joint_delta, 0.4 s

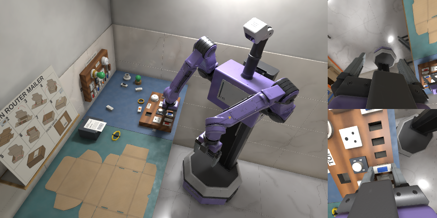R joints 151 -12 -8 134 25 -33 138, 329 -292 69, -17 -11 -98, -54 84 0, 51. L joints 148 2 19 81 12 -83 43, 554 141 273, 0 0 -100, 0 -100 0, 94. Torso joints 724. Base. Camera 1171 415 1162, -54 -48 -69, -72 69 7

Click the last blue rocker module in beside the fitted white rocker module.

R490502500497500508497490 L499500500498500499500500 B500500500
